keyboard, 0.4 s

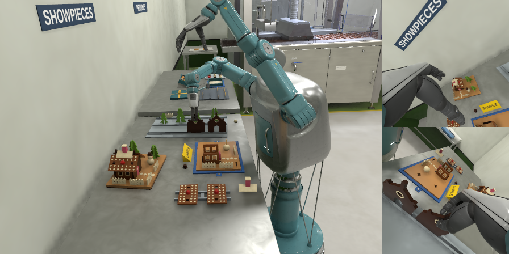R -9 601 1547, 1 100 10, -11 10 -99, 15, tips 15 32 124, 21 62 125, 4 62 125. L -4 187 1305, -6 100 -1, 98 6 20, 96, tips 15 12 123, 21 -106 124, 4 -106 125. Base. Camera 711, -2 39 92, 100 6 0

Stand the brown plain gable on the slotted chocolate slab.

R> x15 thumb 0 3 0 index 0 -8 0 middle 0 -7 0
